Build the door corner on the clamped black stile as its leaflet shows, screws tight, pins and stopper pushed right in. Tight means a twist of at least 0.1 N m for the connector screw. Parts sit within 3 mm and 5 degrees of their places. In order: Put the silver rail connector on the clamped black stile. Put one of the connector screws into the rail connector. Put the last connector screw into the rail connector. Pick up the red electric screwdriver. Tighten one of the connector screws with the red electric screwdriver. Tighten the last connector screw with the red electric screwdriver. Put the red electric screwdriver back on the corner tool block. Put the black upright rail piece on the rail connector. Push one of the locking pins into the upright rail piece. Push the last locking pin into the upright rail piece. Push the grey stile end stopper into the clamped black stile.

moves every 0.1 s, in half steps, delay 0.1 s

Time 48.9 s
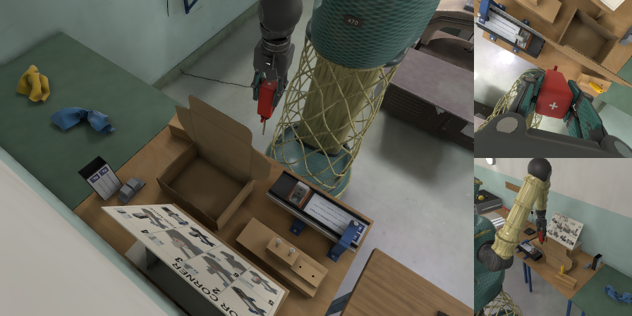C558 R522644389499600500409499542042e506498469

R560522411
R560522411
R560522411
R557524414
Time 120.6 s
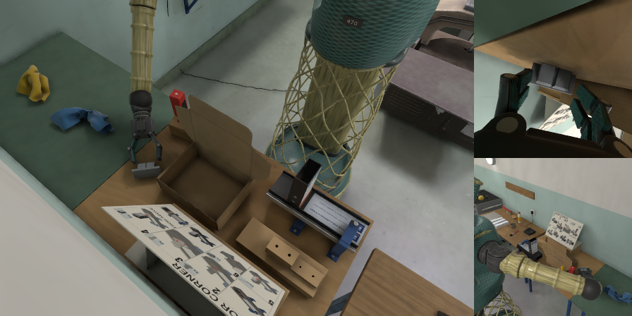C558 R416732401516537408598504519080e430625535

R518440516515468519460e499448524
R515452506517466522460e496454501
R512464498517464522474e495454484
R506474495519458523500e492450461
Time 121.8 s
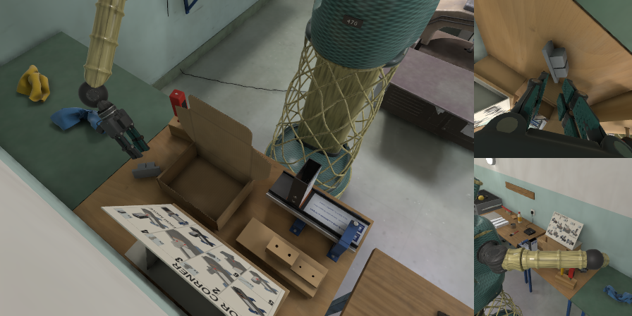C558 R411720396548578461535524591028e428600506

R449532459516452526500
R454530462513458523500
R462526469511464520500
R473518478507472515500
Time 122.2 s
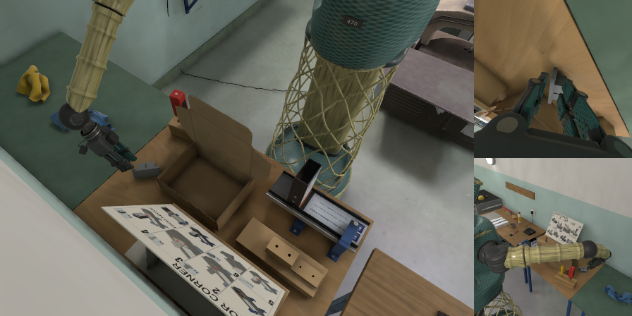C558 R401727389543589484499518598028e432605480

R484510487506482511500
R493504495
hold
hold
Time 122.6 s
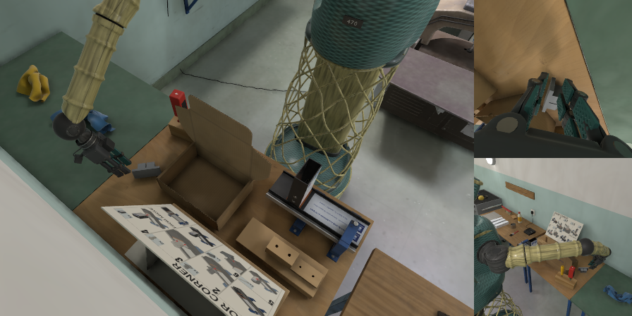C558 R397729386539592492487514598028e436608470

hold
R502500499
R502508499
R504516499
R507524499
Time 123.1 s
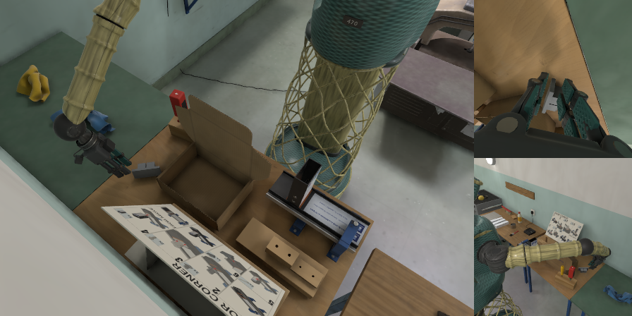C558 R398730386539592492487514598028e436609469

R509530498498500501500e500522500
R510532497e500524497
R512526498e501518494
R510518500e500512497
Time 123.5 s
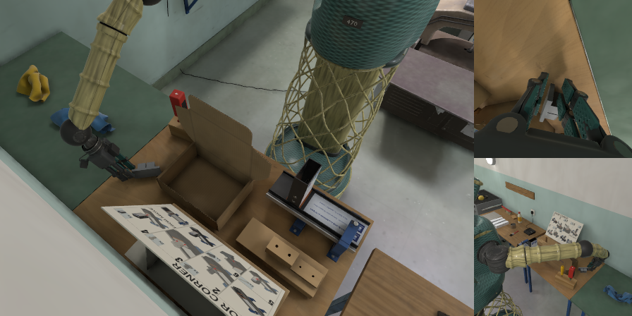C558 R399737386539592491486515598028e436613468

R507512499
R504506499
hold
R502498499
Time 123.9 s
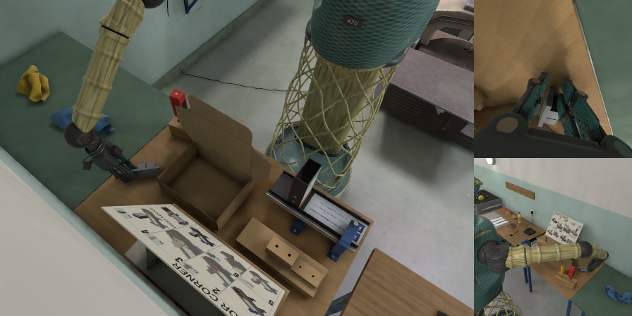C558 R400739386539592491487515598028e436615468

R502498499500500500472
hold
hold
hold
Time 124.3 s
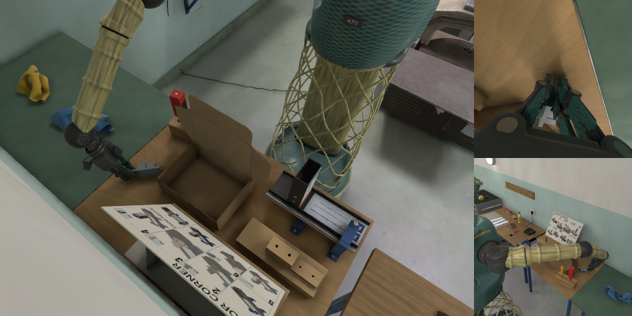C558 R400739385539592491487515598009e437615468

hold
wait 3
R502488499
R503476500500498500500
R505460506501494502500
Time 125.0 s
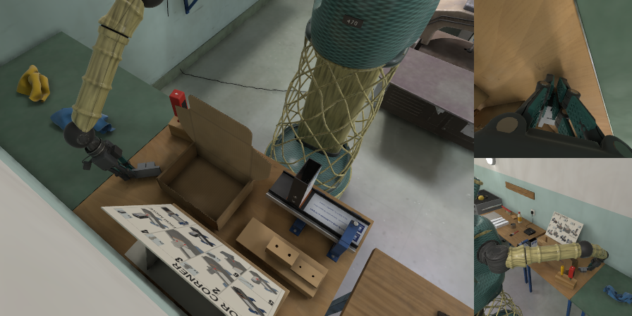C558 R400738385539592491486515598009e436614468

R508446514501488502500
R516430526498476501500
R524420537498464501500
R532416549500452503500e489430547
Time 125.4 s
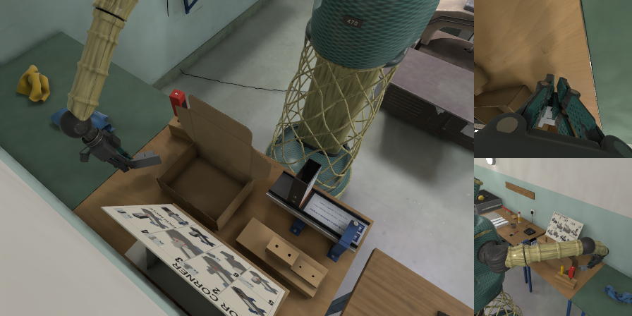C558 R403725389538592496473516595009e435604472

R536416558500444503500e493426552
R539416561500440503500e497424554
R539416561500438503500e500428554
R537416563501438502500e501436556
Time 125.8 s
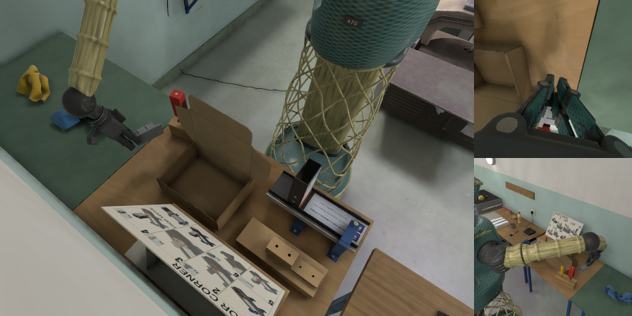C558 R410707402533594509436515575009e433587485

R537416563501440502500
R539416561500440503500
R539416561500438503500
R542418559500440503500e509450569
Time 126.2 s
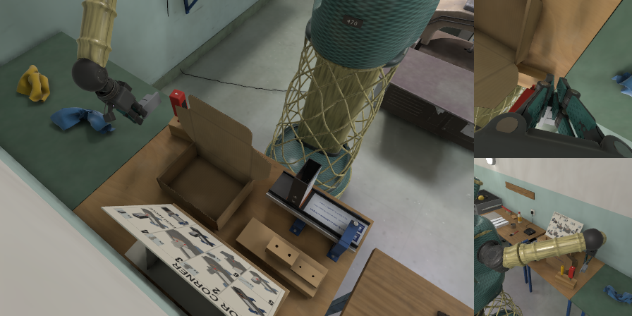C558 R418690415523595521409514539009e434572499

R545422556500440503500e509460572
R557428549500442503500e513460564
R574436541500448503500e515462554
R593448530501452504500e514468540
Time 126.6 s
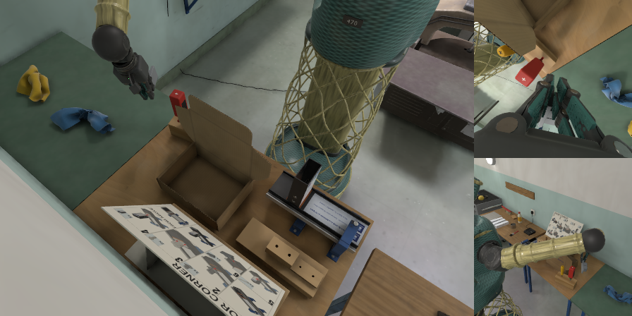C558 R429673427509596526401511496009e436562515

R609460518501456502500e512470521
R617474506500458500500e513470497
R619488495498458501500e513472474
R620504481497458500500e511476450
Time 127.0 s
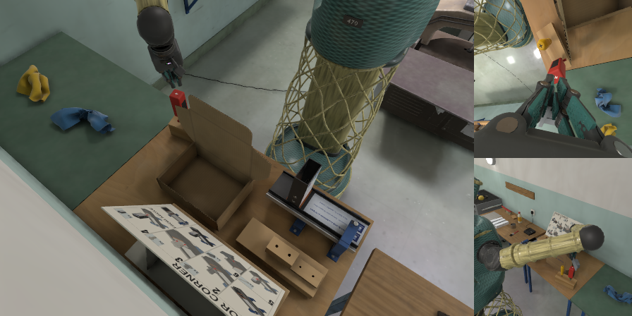C558 R453666430498596526407508464009e439555520

R619516469496458498500e511478427
R619526464496456498500e513480413
R618530459494456499500e517486399
R620532458493456498500e522488393
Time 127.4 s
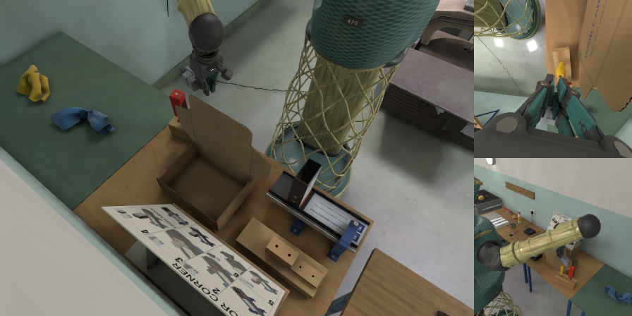C558 R482671422488597520427505432009e443548499

R616530459493456498500e528492391
R608532462494454499500e531498388
R599538464496452501500e534504389
R583544467496448501500e534510396
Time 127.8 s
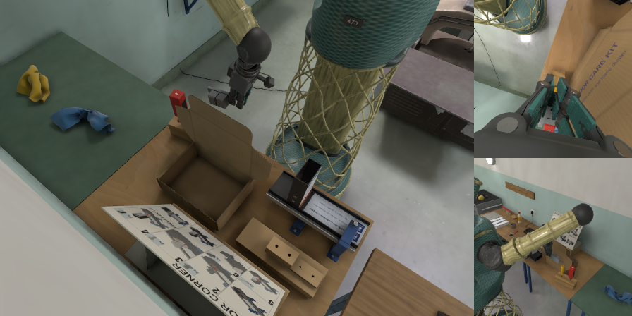C558 R505678414482598512454502411009e450547474

R570548469497444502500e534518401
R557550475497442505500
R549554478495440507500
R547552478495440507500e536526420
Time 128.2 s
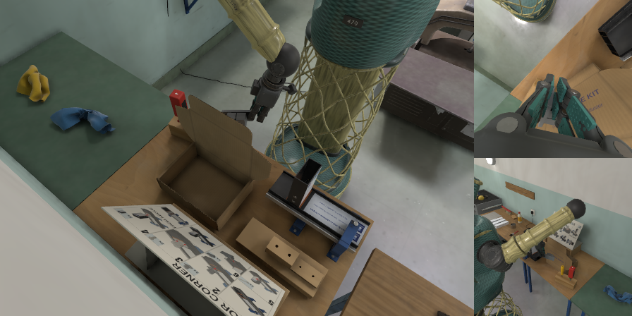C558 R518689408475597500496499400009e459550454

R548554477498440507500e534532421
R547554478498440507500e543534422
R547556478496440508500e544534424
R549554478495440507500e541538429
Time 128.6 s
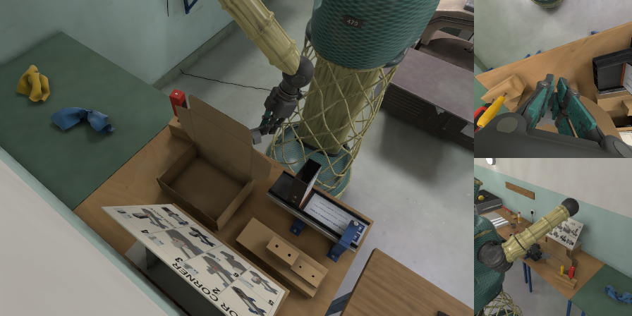C558 R527700404472595488535499406009e465555441

R548554477495440507500e539540433
R540562476497444505500e538548439
R530568473497454505500e535556444
R520568474498466504500e525560454
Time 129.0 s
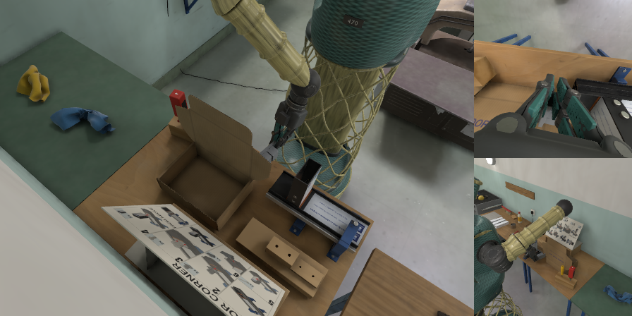C558 R536713399475593475570499429009e474564426

R508566475500478503500e509556467
R502554480498488501500
R497538487
R498518494
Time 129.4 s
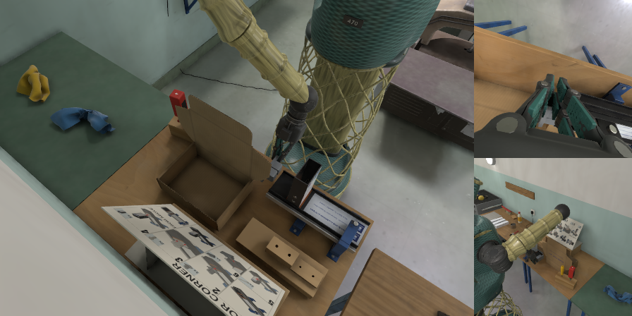C558 R538725394477593471580500440009e478576418

hold
R500500500
R500500500
hold
hold
